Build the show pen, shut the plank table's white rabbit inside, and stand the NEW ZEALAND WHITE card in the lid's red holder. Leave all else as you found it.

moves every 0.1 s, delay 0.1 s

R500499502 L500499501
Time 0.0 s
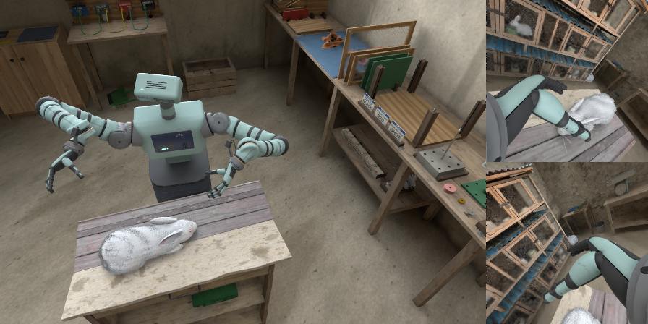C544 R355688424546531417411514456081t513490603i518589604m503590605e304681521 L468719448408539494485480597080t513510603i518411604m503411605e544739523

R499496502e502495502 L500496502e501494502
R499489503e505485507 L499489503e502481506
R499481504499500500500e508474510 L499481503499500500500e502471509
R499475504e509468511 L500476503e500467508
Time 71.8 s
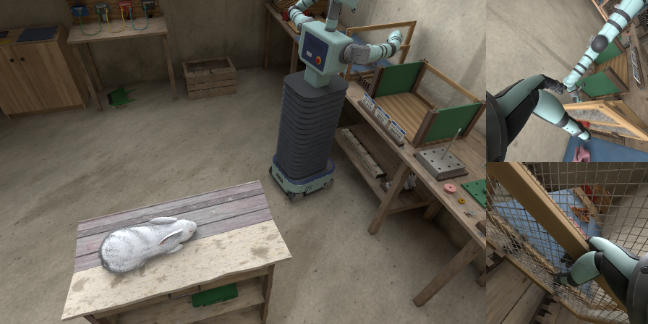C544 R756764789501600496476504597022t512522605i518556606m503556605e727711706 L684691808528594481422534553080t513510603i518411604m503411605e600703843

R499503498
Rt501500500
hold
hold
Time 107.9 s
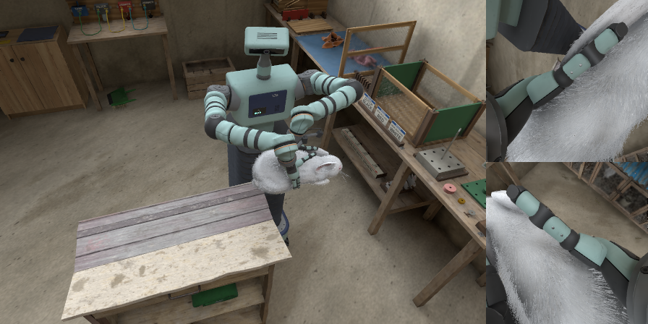C544 R551713458506570571529567431081t603503528i518606596m503604601e479678485 L550713465493570429530434431080t603497528i519393594m505387595e613665525

B501551502
B501546501
B500541501
B500536501
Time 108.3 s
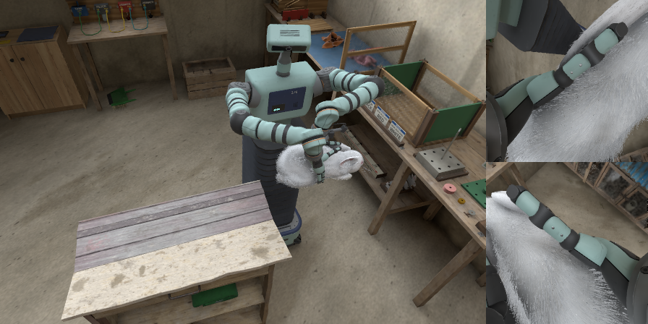C544 R574713464506570571530567432081t603503528i518606596m503604601e501678491 L573713471494570429531434432080t603497528i519393594m506387595e636665532

B501530501
B501524501
B500518501
B500512500
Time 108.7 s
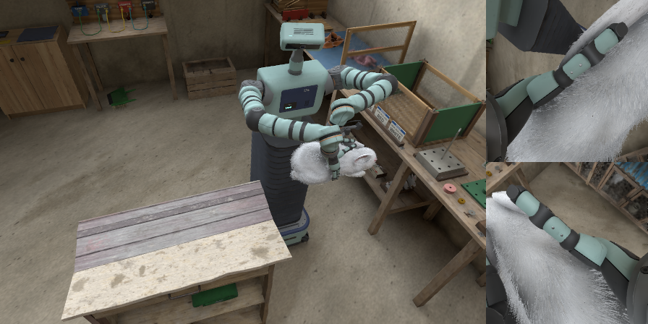C544 R588713468505570571530567432081t603503528i518606596m503604601e515678495 L587713475494570429531434432080t603497528i519393595m506387595e649665535

hold
B501503506
B504508518
B508515533
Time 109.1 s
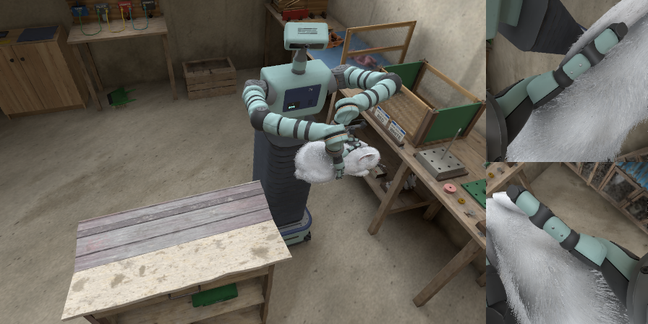C544 R591713469505570571530567432081t603503528i518606596m503604601e519678495 L591713475494570429531434432080t603497528i519393595m505387595e653665537

B512522547
B514528559
B515531566
B516532568
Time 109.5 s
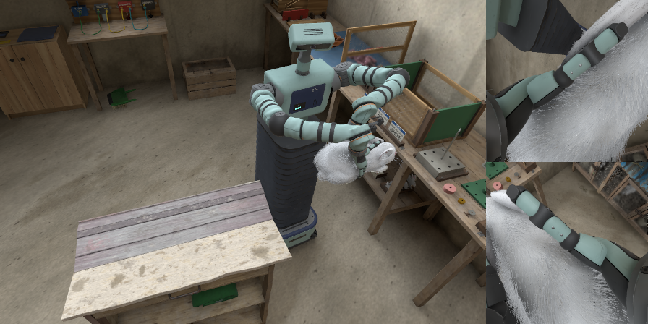C544 R617713471496570571539567437081t603503528i518606596m502604601e544678488 L615713477504571429540434437080t603497528i519393595m505387595e671666547

B515531566
B514529560
Lm498516507 B512524551
B509517538
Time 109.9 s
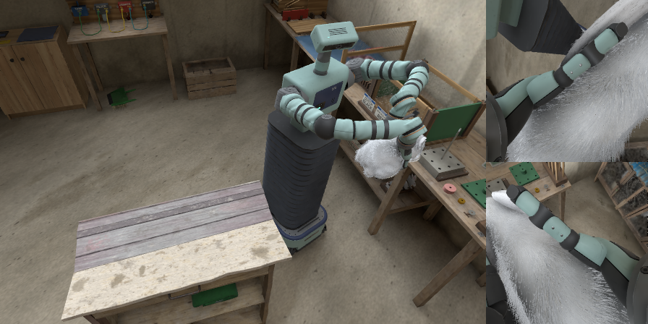C544 R658713482481570569551567446081t603503528i518606596m503604601e580678483 L656713488518570431553434446080t603497528i519393595m506387595e693665567

B505510524
hold
hold
hold
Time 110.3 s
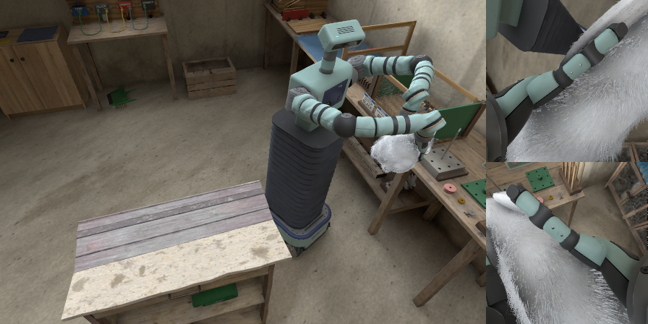C544 R673713489475570567555567450081t603503528i518606596m503604601e595678483 L670713495523570433557434451080t603497528i519393595m506387595e700665576

hold
hold
hold
hold
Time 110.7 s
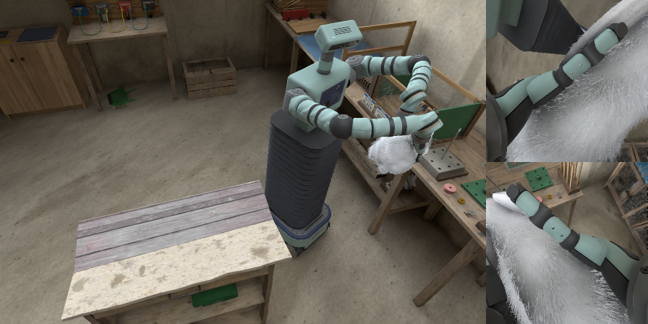C544 R670713488476570567555567450081t603503528i518606596m503604601e594678483 L667713493524570433556434450080t603497528i519393595m506387595e700665575

hold
hold
hold
B500500501
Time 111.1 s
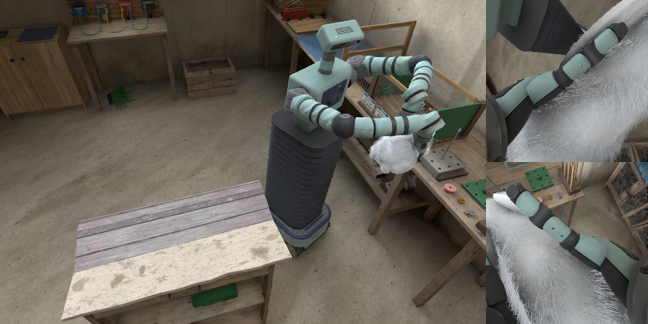C544 R672713488476570567555567450081t603503528i518606596m503604601e595678483 L668713494523570433556434450080t603497528i519393595m506387595e700666575

B501503506
B504506514
B506510523
B508514532
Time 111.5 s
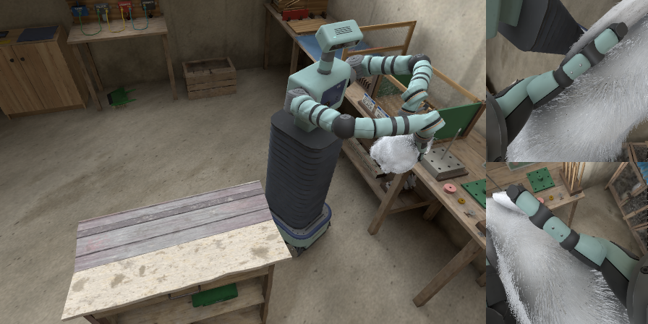C544 R673712489475570567556566451081t603503528i518606596m502604601e598678483 L670713495525570434557434451080t603497528i519393595m505387595e702666578

B510519540
B512522547
B513525554
B514527561
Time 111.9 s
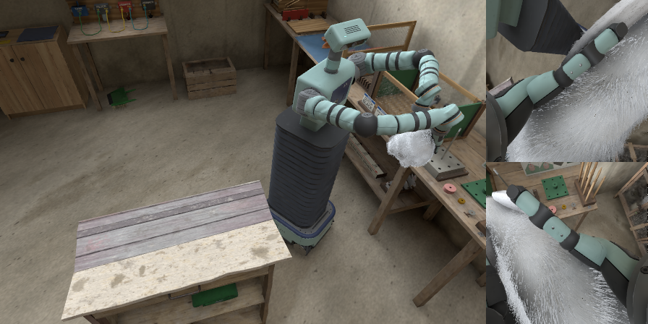C544 R695713501467570563562567458081t603503528i518606595m502604601e620678486 L691713506533571437563434459080t603497528i519393595m505387595e712666592

B515530566
B517532571
B518534575
B518536578
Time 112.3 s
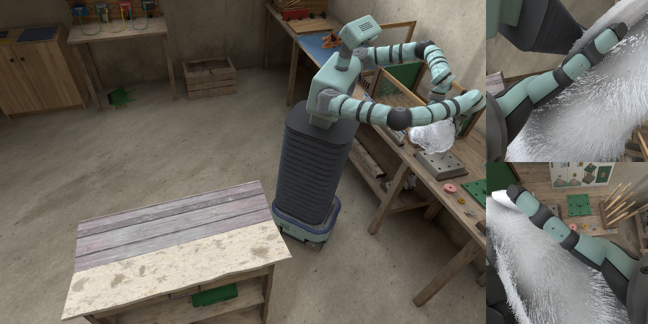C544 R725713526455570555569567471081t603503528i518606596m502604601e655678496 L720713530545570445570434472080t603497528i519393595m505387595e724665619

B518537580
B518537580
B518537580
B518537580
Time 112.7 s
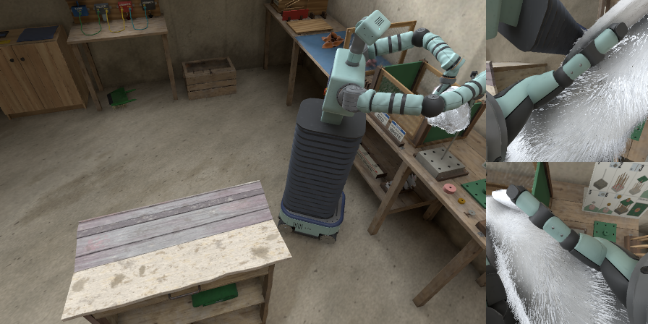C544 R756713564443570543574567489081t603503528i518606595m502604601e695678518 L750713567556571457575434490080t603497528i519393595m505387595e732665653

B518535578
B517534574
B516532570
B515530565
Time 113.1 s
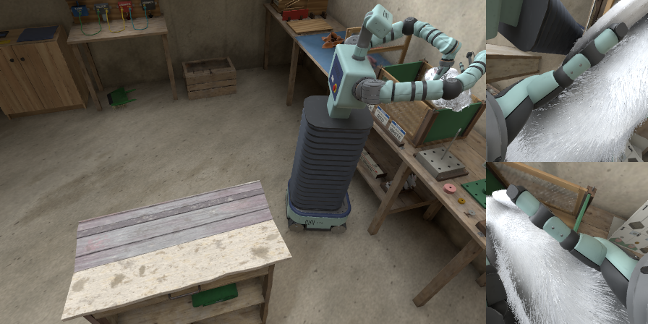C544 R775713608434570528574567507081t603503528i518606595m502604601e727678548 L769713609565570472575434508080t603497528i519393595m505387595e731665688

B514527560
B513524554
B511521546
B510517538
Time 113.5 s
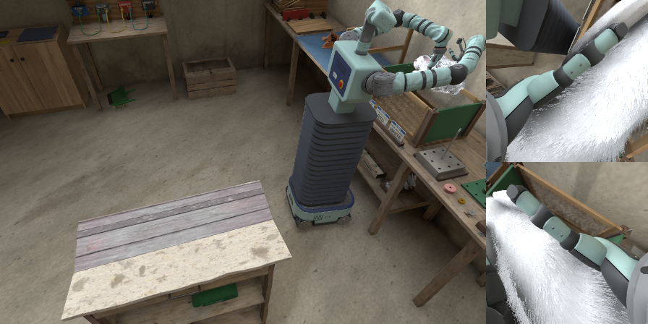C544 R783713645430570515572567520081t603503528i518606595m502604601e747678576 L776713645569570484572434522080t603497528i520393595m505387595e724665715

B508513530
B505510522
B503506513
B502502505
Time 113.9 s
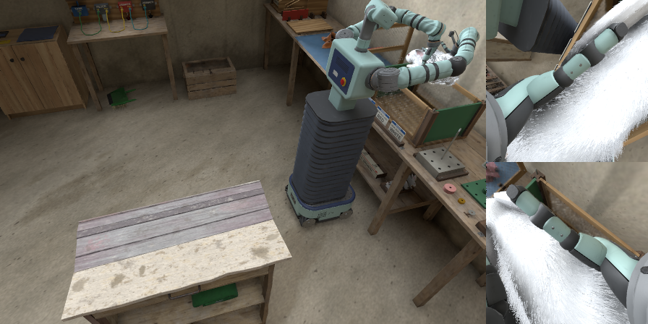C544 R784713664429570508569567527081t603503528i518606595m502604601e755678592 L778713664570570491570434529080t603497528i520393595m505387595e719665728

hold
hold
hold
hold
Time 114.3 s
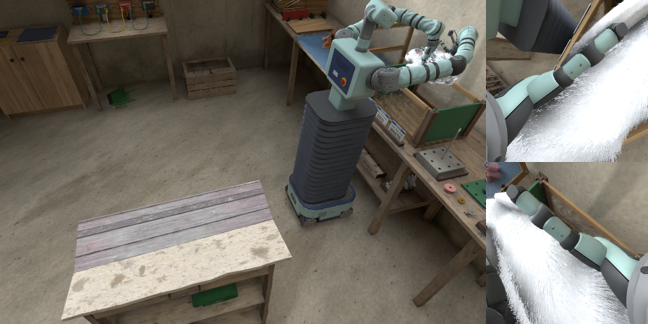C544 R784713665429570507569567528081t603503528i518606596m502604601e755678594 L778713664571570492569434529080t603497528i520393595m505387595e718665729

hold
hold
hold
hold
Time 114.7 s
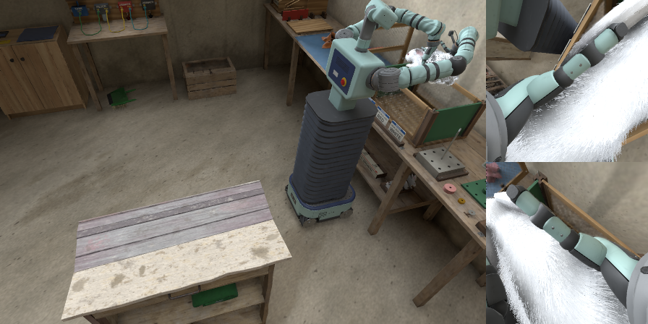C544 R784713665429570508569567528081t603503528i518606596m502604601e755678594 L778713665570571492569434529080t603497528i520393595m505387595e718665729

hold
R496507497501495499500 L512505497500496500500
R503521495501492499500 L519520494500493500500
R503533495502493499500 L520531495500493500500
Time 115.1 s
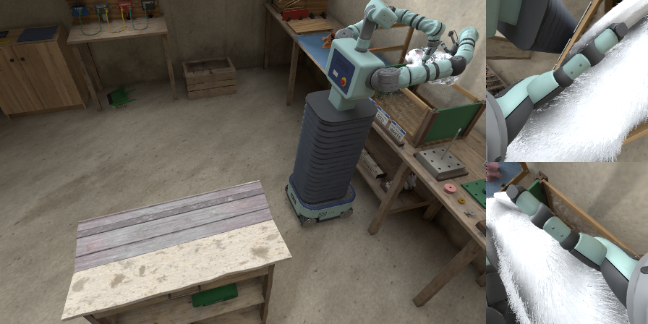C544 R785715664429570506569567529081t603503528i518606596m502604601e756679595 L779715664571570493569434530080t603497528i520393595m505387595e719667727

R499538497502495499500 L516535499499495500500
R494540499 L509538502e510526494
R489540501 L504538504e508526497
R486540502 L502538505e506528498
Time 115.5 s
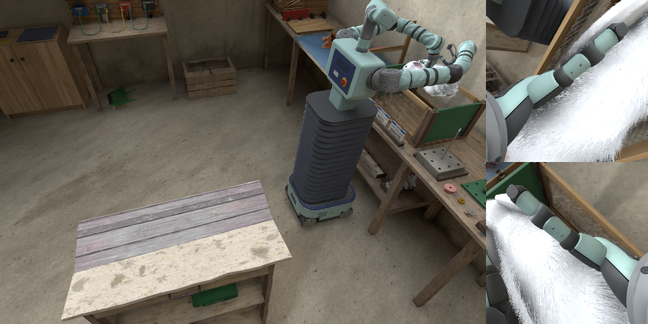C544 R790733662428570502566567534081t603503528i518606595m502604601e757690595 L784733661570571498567434535080t603497528i520393595m505387595e724676724

R487541501 L502539505
R489541501 L504539504
R490541501 L506539504
R490542501 L506539504
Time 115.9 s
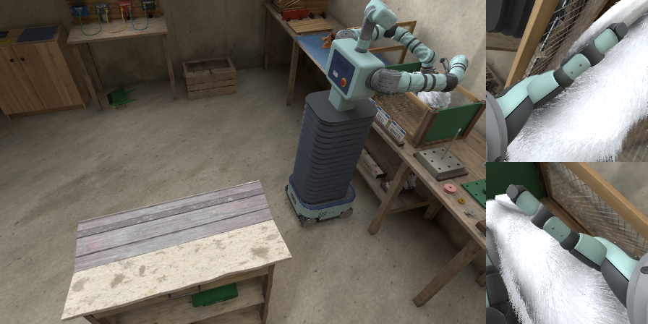C544 R789753662428570501566567534081t603503528i518606595m502604601e757702595 L783754661571571498567434535080t603497528i520393595m505387595e726688724

R490542501 L506539504
R490542501 L505539504e501529489
R489541501 L504538505e500529488
R489537500 L505533505
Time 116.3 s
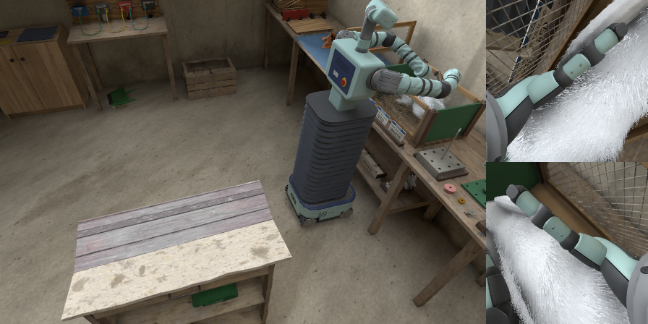C544 R789774663428570502566567534081t603503528i518606595m502604601e755714598 L783775661571571498567434535080t603497528i519393595m505387595e727701721

R490532500 L505528505
R490522501 L506518505
R490515501 L506511505
R491511501 L506506505
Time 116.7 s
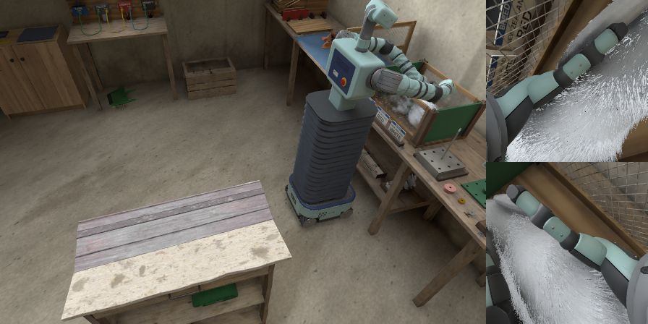C544 R789789662428570502566567534081t603503528i518606595m502605601e752722604 L783790661571571498567434535080t603497528i520393595m506387595e726712718

R490509500 L505504504
R490505500500499499500 L506502505m498516507
R491503500 Li499512506
L508498504i499512506m499515506
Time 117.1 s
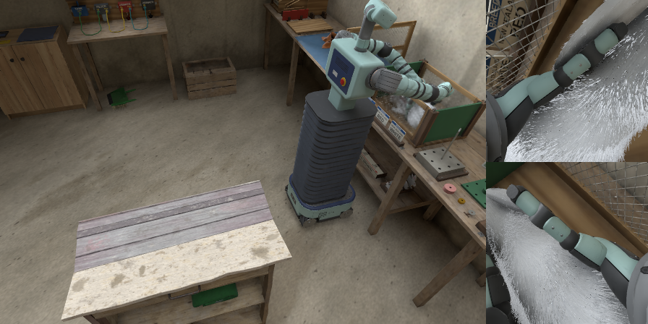C544 R789793663429571502567566535081t603503528i519606596m503603601e751724606 L782794661570571498567435535080t603497528i519396596m504390597e725715716

Lm499515506
L507497504i499512506
R496501501501499498500 L502497503499499501500i499513506m499514506
R503501503502499495500 L497497501499499503500m499514506
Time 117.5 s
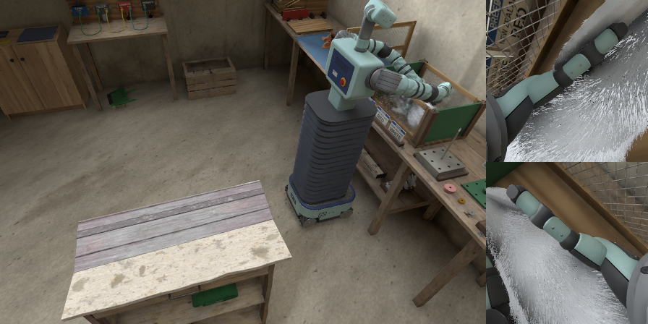C544 R789793663430571502567565535081t603503528i519605596m503602602e751724607 L782794661569572498568436535080t603497528i519398598m504392598e725715716

R507500504502500493500i499488506 L492497500498500505500i499511505m499514505
R510495504502500492500i499489505 L487494498498500506500m500514505
R512482504502500492500 L485484497498500506500
R512470504502500494500 L485473497498500506500
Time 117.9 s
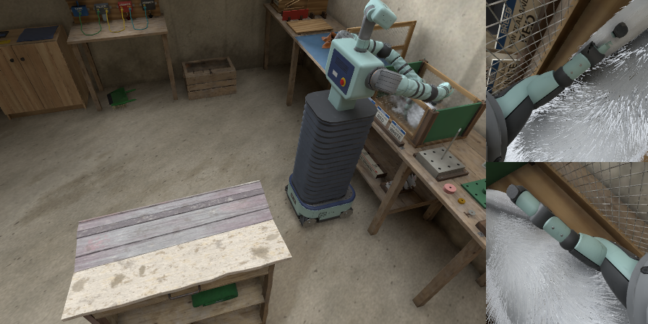C544 R793794664437577503573558537075t603503528i518591604m503591605e750724608 L778794660564577497573442536077t603497528i518411604m504404603e725716717

R508461503501500496500 L489463498498500505500e504476509
R503454501e510475486 L494456499e504470508
R501450499e509472488 L496450499
R500446500e507472493 L497446499
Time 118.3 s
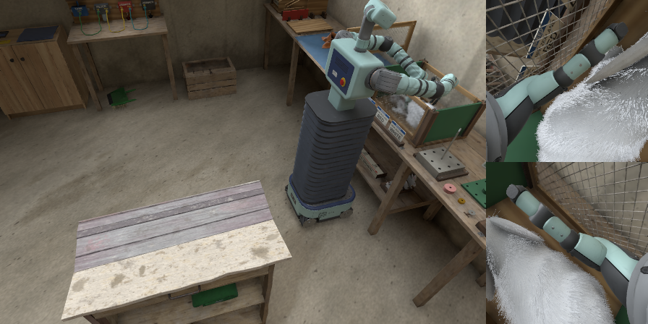C544 R798779666442581504576553537073t603503528i517587605m503590605e754716603 L774780659559581495576447538072t603497528i518414605m504410605e726706722

R499444500500500502500e504473497 L497445500501500499500
R499443500e503472500 L497444500
R499443501500500502500e502471504 L498444500500500499500
R499444500499500502500 L498445500500500498500
